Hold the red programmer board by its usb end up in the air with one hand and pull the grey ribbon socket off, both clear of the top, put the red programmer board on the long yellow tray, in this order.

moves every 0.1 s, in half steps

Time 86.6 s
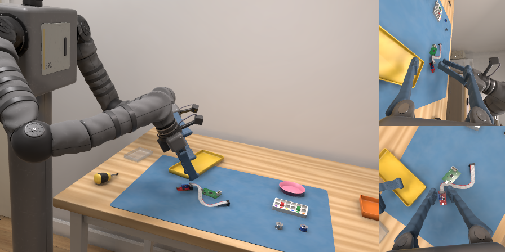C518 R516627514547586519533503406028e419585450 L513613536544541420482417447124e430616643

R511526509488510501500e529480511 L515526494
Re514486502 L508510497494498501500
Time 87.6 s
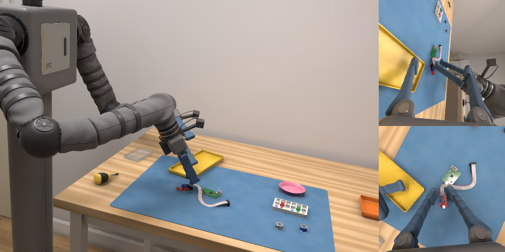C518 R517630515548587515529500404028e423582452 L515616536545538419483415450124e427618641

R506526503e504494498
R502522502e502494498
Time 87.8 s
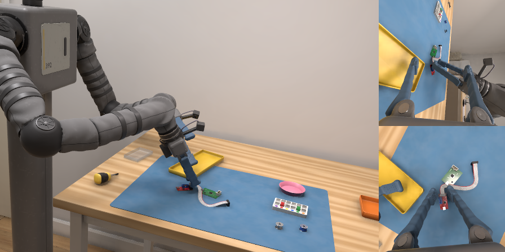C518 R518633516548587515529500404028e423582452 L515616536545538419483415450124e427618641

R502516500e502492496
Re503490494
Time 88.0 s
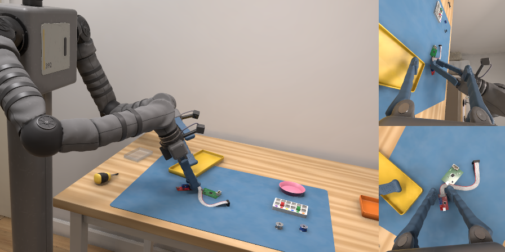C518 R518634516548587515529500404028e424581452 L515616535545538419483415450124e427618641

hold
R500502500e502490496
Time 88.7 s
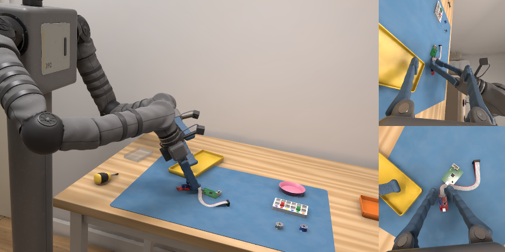C518 R518635516548587515529500404028e424579451 L515615536545538419483415450124e427618641

hold
hold
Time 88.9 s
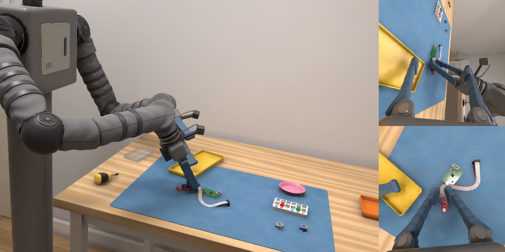C518 R518635516548586515529500404017e424579451 L515615536545538419483415450124e427618641

hold
hold
hold
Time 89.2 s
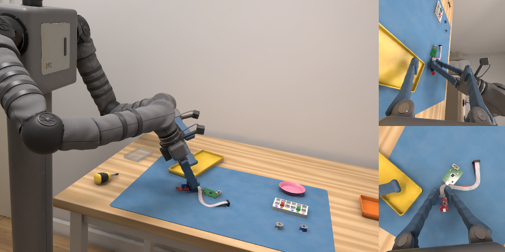C518 R518635516548587515529500404016e424579451 L515615536545538419483415450124e427618641

R500490498502506500500 L500500500500500500460
R498476498506514501500 L500500500500500500460
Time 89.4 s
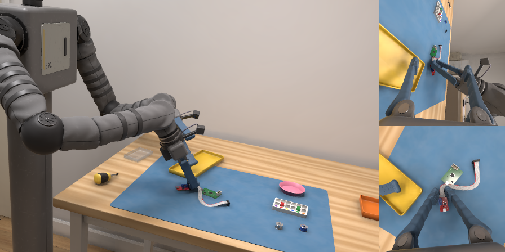C518 R518634516548587514528501404016e424579451 L515616536545538419483415450124e427618641

R500466498508524501500e507484493 L498500498500500500460
R498466498510532501500e511474491
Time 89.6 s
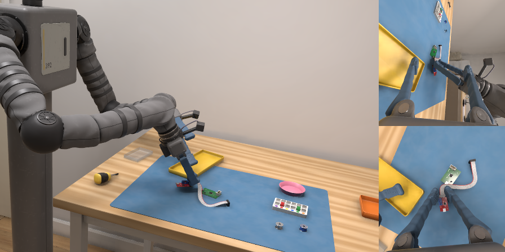C518 R518631515549586513520503402016e424578450 L515615535545538419483415450122e427618641

R498472496512538501500e513470491
R497474494514542502500e511470491 L498500498500500500460
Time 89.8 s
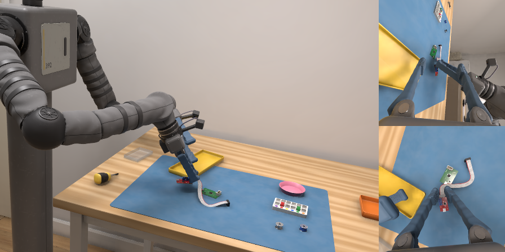C518 R517629515550586510508507401016e425576449 L515616535545538419483415450084e427618641

R497478494514542502500e513472493 L496500496500500500460
R499480494514542502500e515472496 L497500494500500500460
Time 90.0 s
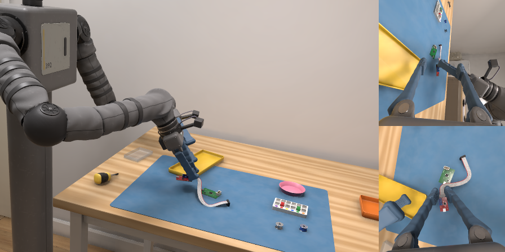C518 R517627514551586508495512401016e426573449 L514616535545538419483415450082e427618641

R496482496514542502500e514472498 L495500493500500500460
R497482494514544502500e516470500 L494500495500500500460
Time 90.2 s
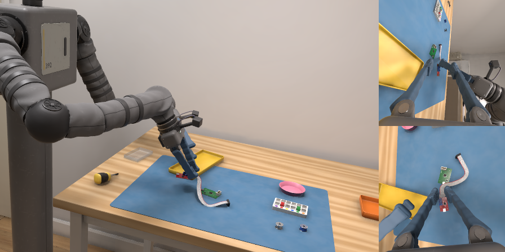C518 R517625514551586505483516403016e428571449 L514616534545538419483415450037e427618640

R497484494514544502500e516470500 L494500495500500500471
R497486494514544502500e518470502 L495502493
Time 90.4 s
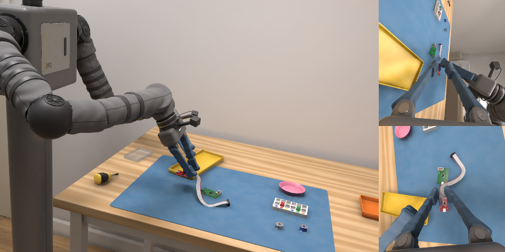C518 R517624513552586501470520407016e429568448 L513616534545538419483415450018e426618640

R498486496514544502500e518470504 L495502491
R496488496514544502500e518470504 L495502491
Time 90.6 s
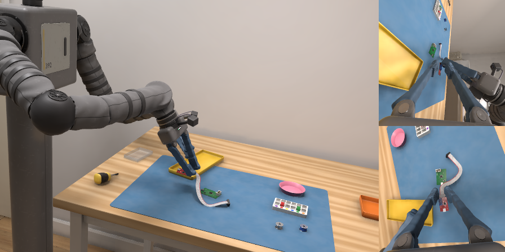C518 R516623513551586498457524413016e430566449 L513616533545538419483415450018e426619640

R496488496514542502500e517468506 L493500491
R497488494514542502500e517468506 L493500491
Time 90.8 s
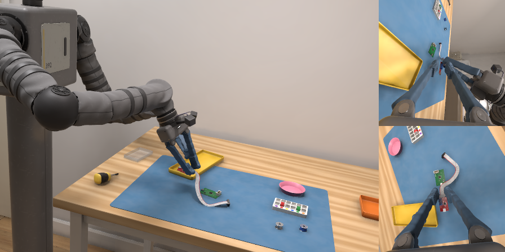C518 R516622512551586495446527420016e432563449 L512616532545538419483415450018e426619639

R497488494514542502500e517468506 L491500489
R497488494514544502500e519468508 L491500489
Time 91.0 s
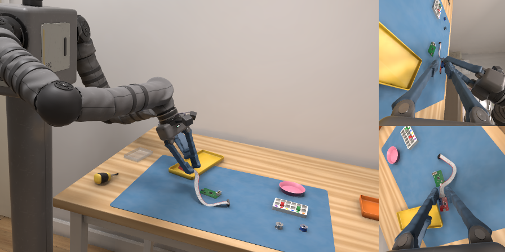C518 R516621512549587493436530429016e433560450 L512616531545538419483415450018e425619639

R497488494514544502500e519466508 L491500487
R496490496514544502500e519468510 L489502487
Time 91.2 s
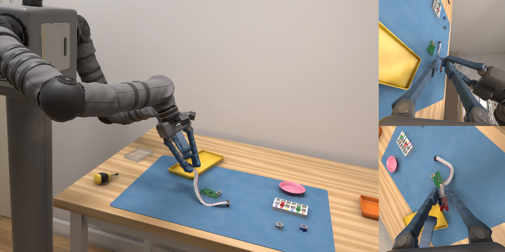C518 R516619511548587490427533440016e435558450 L511616530545538419483415450018e425619638

R496490496514542502500e517468510 L489502487
R496490496514542502500e517468510 L489502487
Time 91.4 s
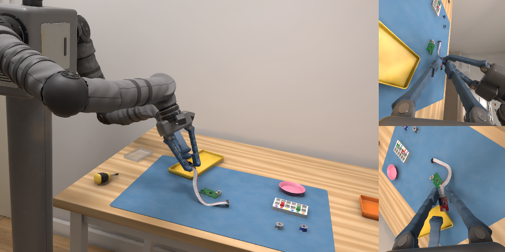C518 R515619511546588488420535451016e436555451 L510616529545538419483415450018e425620637

R496492496512536501500e515468508 L489500487
R496494496510530501500e513468508 L489500487
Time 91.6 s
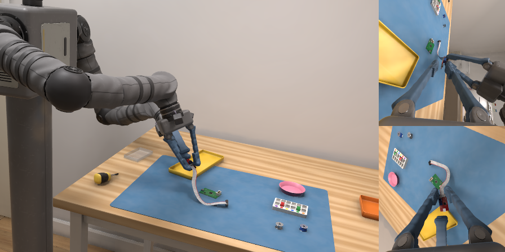C518 R515618511544588486415536461016e438552452 L509616528545538419483415450018e424620636

R498496498506520501500e509472505 L493500491
R498498498e508478503
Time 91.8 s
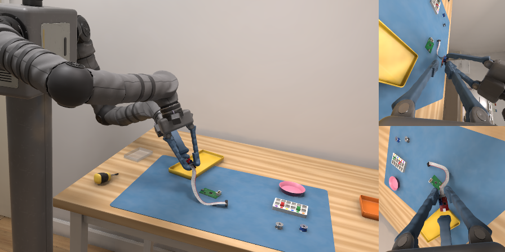C518 R515618510544589485413537467016e439550452 L509616527545538419483415450018e424620635

L498500498
hold
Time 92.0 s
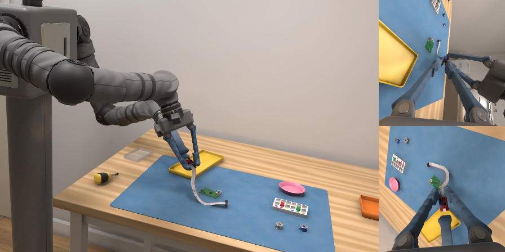C518 R515618510543589484413537468016e439548453 L508616527545538419483415450018e424620635

hold
hold
L505504489502496498500
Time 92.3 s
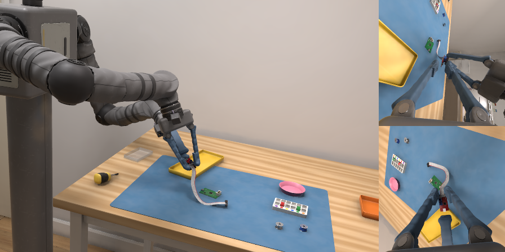C518 R515618510543589485413537468016e439548453 L508616527545538419483415450018e424620635

L511508477504494498500
L514510469
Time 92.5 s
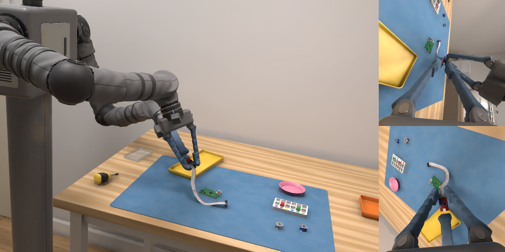C518 R515618510543589484413537468016e439548453 L509617525547538420483416449018e424621633

L514510469
L513508475
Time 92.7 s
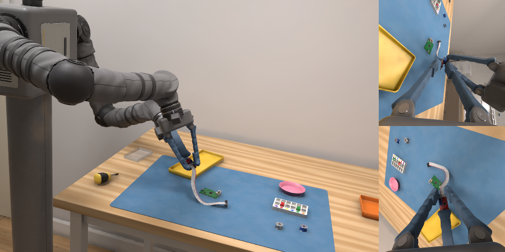C518 R515618510543589484413537468016e439548453 L510618523547539421484416449018e424620630

L510508481
L507504489
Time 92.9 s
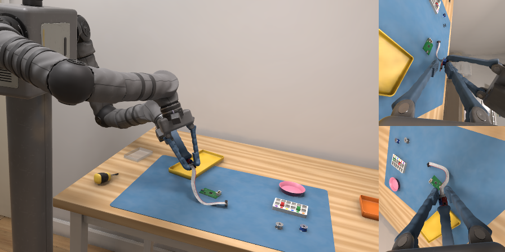C518 R515618510543589484413537468016e439548453 L511618521547539421483416448018e425620628

hold
hold
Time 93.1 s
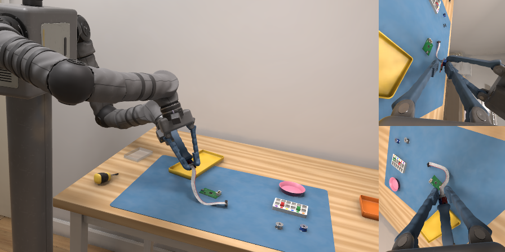C518 R515618510543589485413537468016e439548453 L512618520547539421484416448018e425620628

hold
L500500500500500500482
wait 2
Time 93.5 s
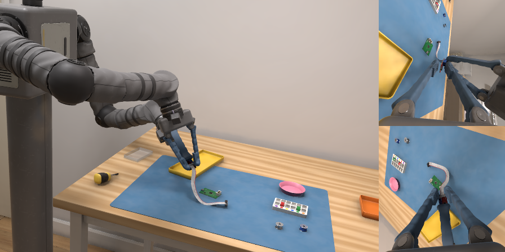C518 R515618510543589485413537468016e439548453 L512618520547539421484416448018e425620627

hold
hold
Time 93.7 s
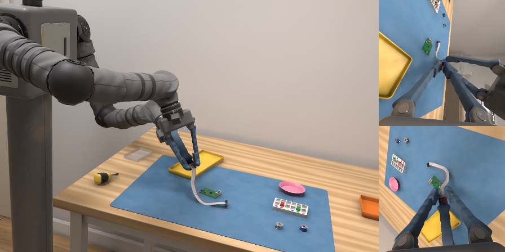C518 R515618510543589485413537468016e439548453 L512618520547539421483416449005e425620627

hold
hold
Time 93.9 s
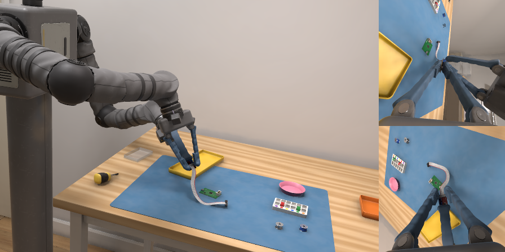C518 R515618510543589485413537468016e439548453 L512618520547539421483416449003e425620628

hold
R494496497503502494500
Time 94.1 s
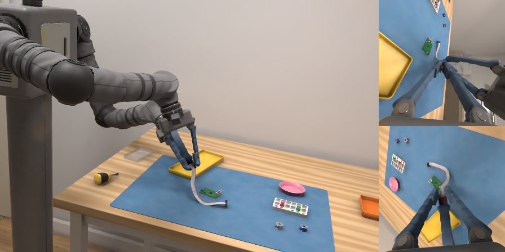C518 R515618510543589485413537468016e439548453 L512618520547539421483416449003e425620628

R489492495505502491500e486490480
R496488498500500502500e504468498
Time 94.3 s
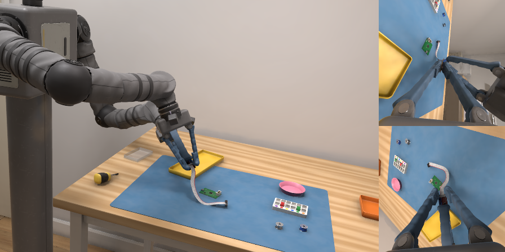C518 R514617510546587485414540469016e438548451 L511618520547539421483416449003e425620628

R508484501494496513500e522456523
R502490500497498508500
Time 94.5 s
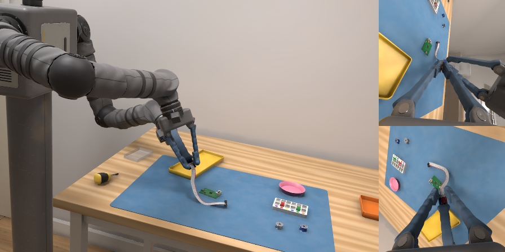C518 R515617510542590484412535467016e439545452 L512618520548538421483415449003e425620628

R493494495503502490500
R496494496503502494500
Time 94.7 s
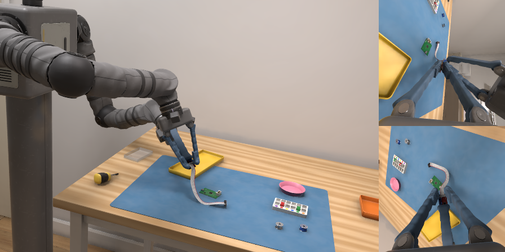C518 R514617510545588485413539468016e439544452 L511618520547538420483416449003e425620628

R506492501497498508500
R502494500497500506500
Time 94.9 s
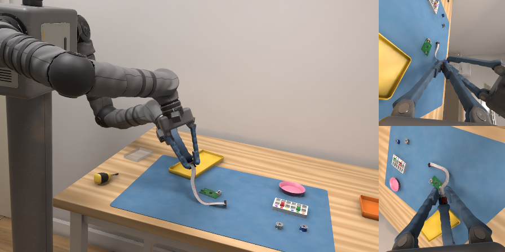C518 R515616510541590484412535467016e439544452 L512618520548538421483415449003e425620627

R492496497503502490500
R496494498503500494500
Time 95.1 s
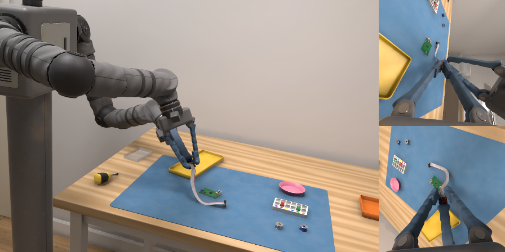C518 R514616510545588485413539468016e439544452 L511618520547538420483415449003e425620628

R508490503497498510500
R508492503495498511500
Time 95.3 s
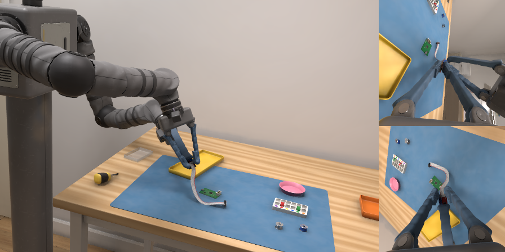C518 R515616510541590484412534467016e439544452 L512618520548538421483415449003e425620627

R498494500500500500500
R494496497503502492500
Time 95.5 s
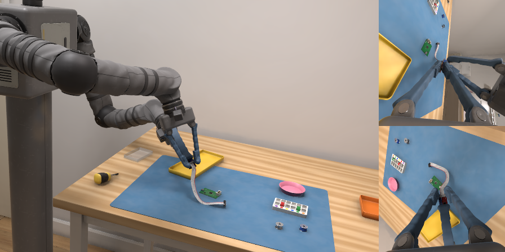C518 R514616510542590484412535467016e440543454 L512617520548538421483415449003e425620627

R494496497
hold
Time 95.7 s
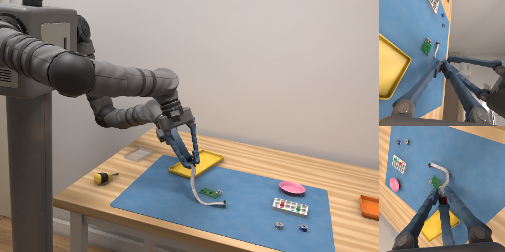C518 R514616510543589484413536468016e439543452 L512617520547538421483415449003e425620627

hold
hold
R494498497505502493500
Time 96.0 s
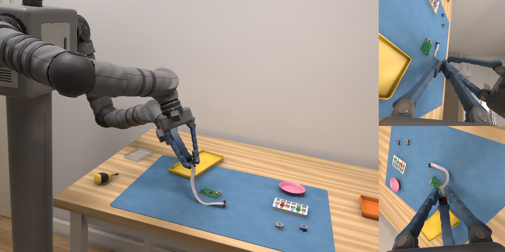C518 R514616510543589484413536468016e439543452 L512617520547538420483415449003e425620628

R490498497505502491500
R500496500500500502500
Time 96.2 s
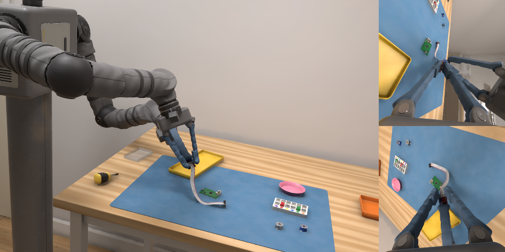C518 R514616509546588485414540469016e438544451 L511618520547538420483415450003e425620628

R510492503494496513500
R504494502497498506500
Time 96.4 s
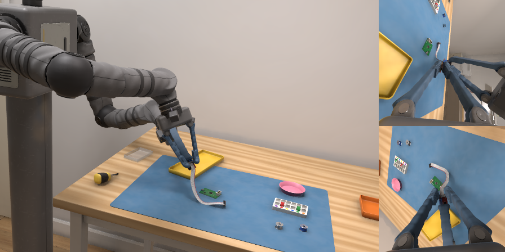C518 R514615510543589484413537468016e439543452 L512619520548539421484416449003e425620628

R488502497503502492500
R492502497500500496500
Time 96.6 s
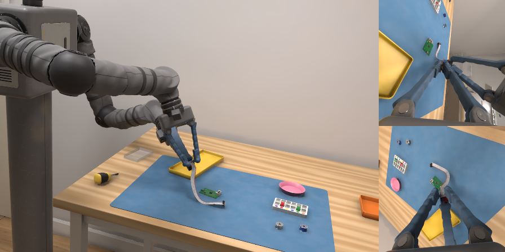C518 R514615510544589484413537468016e439543452 L512619520547539421484416448003e425620628

R506498503497498510500
R504498502500500504500
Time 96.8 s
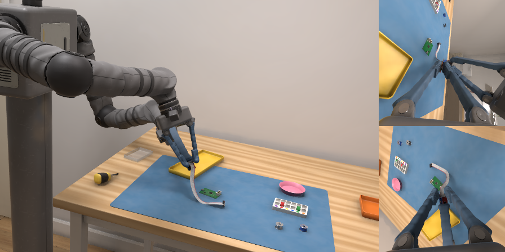C518 R514615509543589484413537468016e439543452 L512619520547539421484416448003e425620627

R492502497505502493500 L500500500
R494500497500500496500
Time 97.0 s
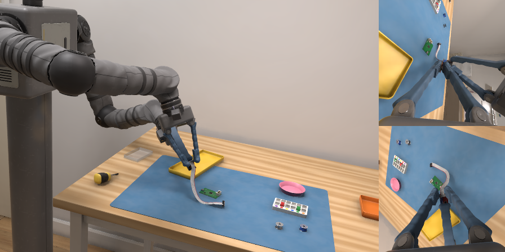C518 R514615510544589485413537468016e439543451 L512618520547539421484416448003e425620628

R508494501495498509500e514480518
R506494503497498506500e511482511
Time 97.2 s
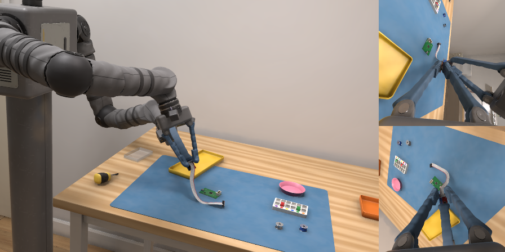C518 R514615509543589484413536467016e439543452 L512619520547539421483416448003e425620627

R492496497503502494500 L500500500
R487496494
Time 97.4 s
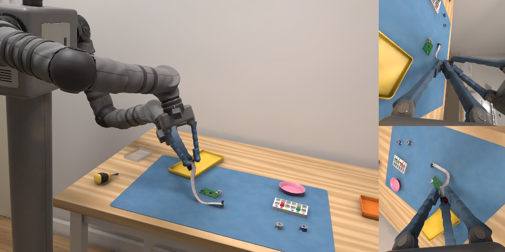C518 R514614509543589484413536468016e439541452 L512619520547539421484416448003e425620627

R492488497502500498500
R498480498
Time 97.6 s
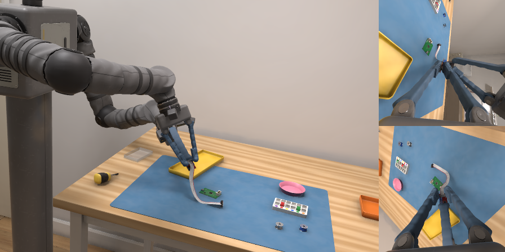C518 R513614509545588485413539468016e438542450 L512619520547539421483416448003e425620627

R496478496
R496484496
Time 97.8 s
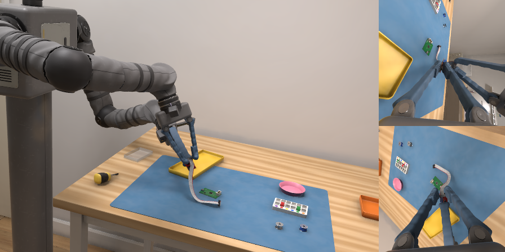C518 R513612509544589485413537468016e438540450 L512619520547539421484416448003e425620627

hold
hold
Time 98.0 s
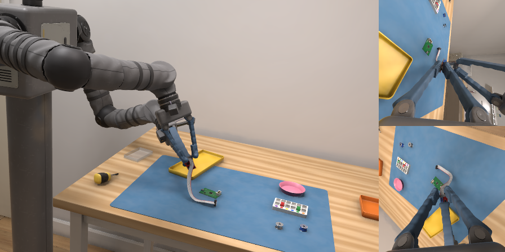C518 R512611508544589485413537468016e438540450 L512619520547539421483416448003e425620627

hold
hold
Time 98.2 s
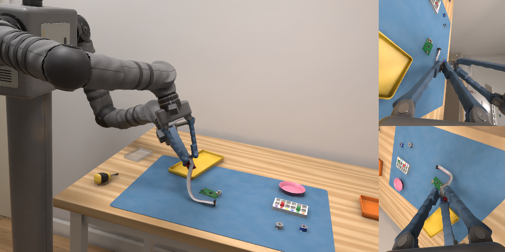C518 R512610508544589485413537468016e438540450 L512619520547539421484416448003e425620627

hold
hold
hold
